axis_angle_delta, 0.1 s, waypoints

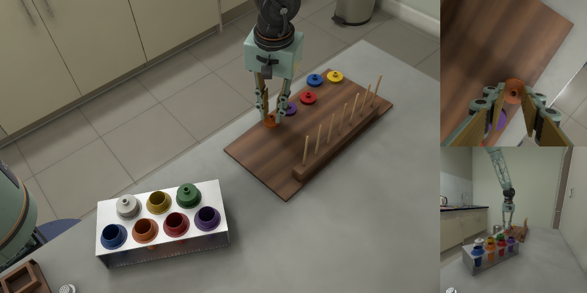R 737 -435 856, 0 0 -100, -34 94 0, 30. Base. Camera 174 -884 1633, 39 48 -79, 70 -71 -9

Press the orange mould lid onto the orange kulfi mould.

position: 0.0 0.0 -1.0; rotation: 0.29 -0.85 0.44 0.2
base: 0.0 0.0 0.0
